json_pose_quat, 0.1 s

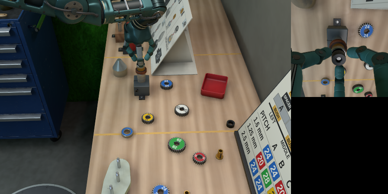R 602 35 151, 6 -1 -100, 58 -81 4, 32, tips 0 -25 152, 21 12 152, -21 12 152. Base. Camera 204 -832 858, 31 66 -68, 89 -45 -3
{"arm": {"position": [0.602, 0.035, 0.151], "rotation": [0.012, 0.952, 0.306, 0.026], "gripper": 0.032, "thumb": [0.000, -0.025, 0.152], "index": [0.021, 0.012, 0.152], "middle": [-0.021, 0.012, 0.152]}, "base": [0.000, 0.000, 0.000]}

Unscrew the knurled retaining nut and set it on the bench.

{"arm": {"rotation": [0.001, 0.997, 0.075, 0.003], "gripper": 0.033, "index": [0.022, 0.012, 0.152], "middle": [-0.022, 0.012, 0.152]}}
